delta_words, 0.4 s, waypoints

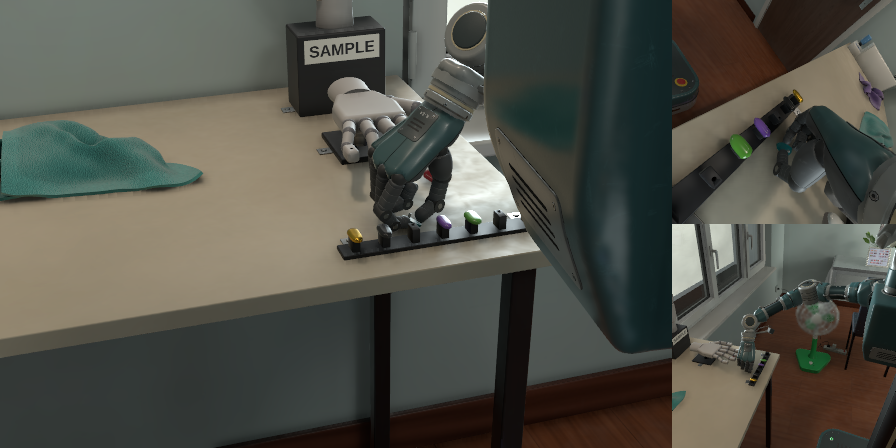R 76 537 1033, -3 100 9, -83 3 -56, 2, tips 17 34 107, 18 59 108, 6 43 75, -10 40 66, -21 39 60. Base. Camera 534, -1 46 89, 100 2 0

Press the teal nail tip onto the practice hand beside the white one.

R down 1 close 1t500501500i499500500m500500500r500500500l500500500 B500500500
